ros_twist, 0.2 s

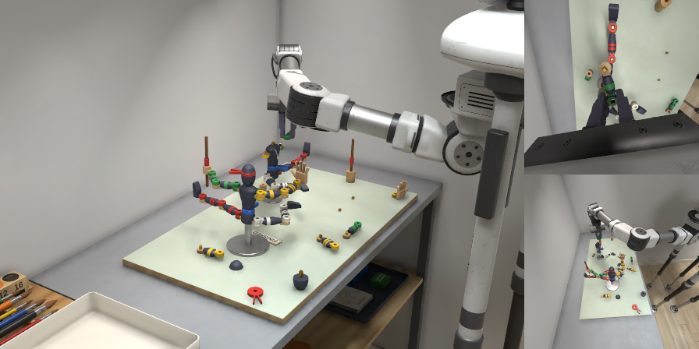R 821 -121 212, -1 0 -100, -89 -45 1, 18. Base. Camera -317 1373 866, 59 -71 -38, -77 -64 1

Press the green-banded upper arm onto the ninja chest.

twist: {linear: {x: 0.069, y: 0.078, z: 0.013}, angular: {x: 0.01, y: 0.01, z: 0.30}}
gripper: {position: 0.000}
cmd_vel: {linear: {x: 0.000, y: 0.000}, angular: {z: 0.00}}
